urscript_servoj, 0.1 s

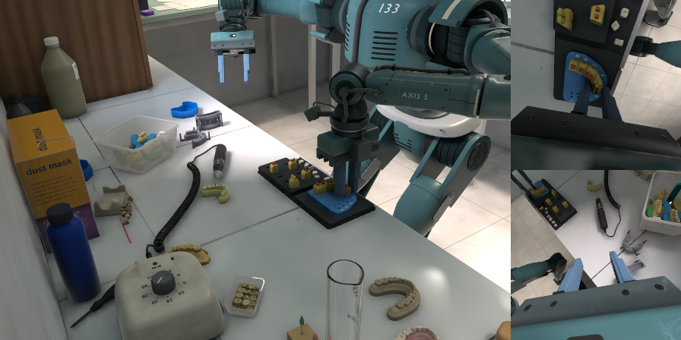R joints 79 76 -68 131 -82 61 -5, 396 -181 142, 32 54 -77, 86 -51 0, 50. L joints 86 63 -87 120 88 -90 -33, 390 255 36, 0 0 -100, -100 -1 0, 21. Torso joints 263. Base. Camera 895 838 515, -41 -77 -49, -87 50 -6
servoj([1.3820, 1.3227, -1.1909, 2.2860, -1.4258, 1.0659, -0.0832]) # right
rq_move(140) # right
servoj([1.4929, 1.0962, -1.5259, 2.0866, 1.5328, -1.5650, -0.5748]) # left
rq_move(206) # left
set_torso([0.263])
set_base([0.000, 0.000, 0.0000])

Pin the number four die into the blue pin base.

servoj([1.4985, 1.0969, -1.5208, 2.0878, 1.5395, -1.5719, -0.5746]) # left
rq_move(185) # left
